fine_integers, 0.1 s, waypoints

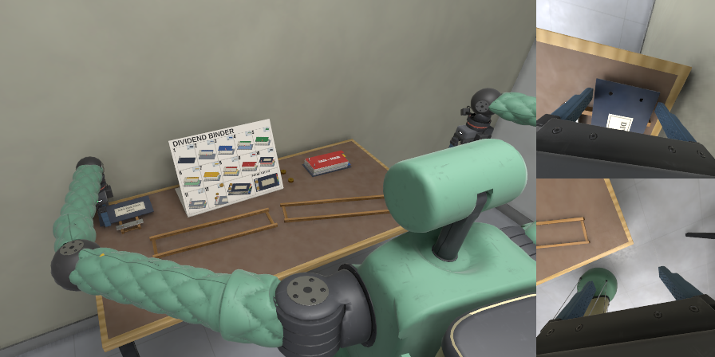R 550 -526 289, 0 0 -100, 0 -100 0, 110. L 871 728 27, 0 0 -100, 99 17 0, 108. Base. Camera -267 434 996, 75 -23 -61, -28 -96 2
55002,-52567,28851,-31409,-6,36,11000,87065,72765,2744,-20199,-24033,68,10845,0,0,0

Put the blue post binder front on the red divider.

54972,-52629,28832,-31407,-2,17,11000,87068,72721,2282,-20211,-24036,63,10845,2,-53,0
